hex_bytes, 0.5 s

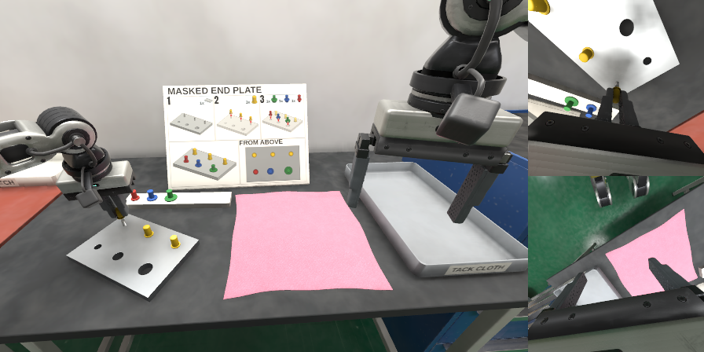R 177 183 229, 0 100 0, -97 0 24, 110. L -322 333 392, -6 97 22, -97 0 -24, 12. Base. Camera 1213, 0 53 85, 100 0 0

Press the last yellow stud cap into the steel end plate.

8008008008008008000008368038E4800800800E4A800800800
